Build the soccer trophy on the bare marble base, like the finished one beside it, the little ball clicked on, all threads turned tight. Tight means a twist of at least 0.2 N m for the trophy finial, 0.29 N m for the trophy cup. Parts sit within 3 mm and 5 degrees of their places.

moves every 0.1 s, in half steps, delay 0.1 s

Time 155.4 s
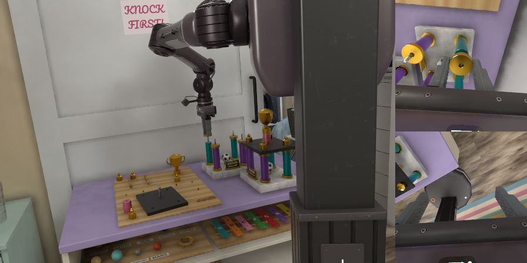C512 R623532526500600500599500487110e681448482 L503573581500600500473500596036e474474519

hold
hold
L499498498
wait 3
L501518498
L501536498
L499534498
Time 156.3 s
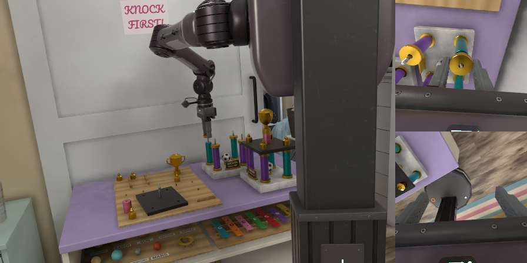C512 R623532525500600500599500487110e681448482 L503577581500600500473500596036e475477520

L499524496
hold
hold
L499498498
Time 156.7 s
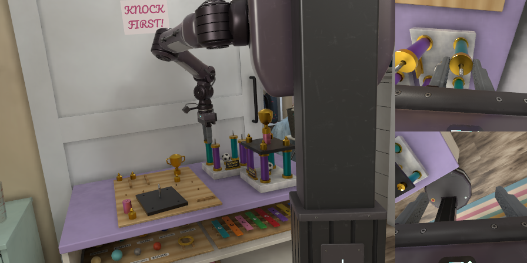C512 R623532526500600500599500487110e681448482 L503580581500600500473500596036e475478520

hold
L499498498500500500510
hold
hold
hold
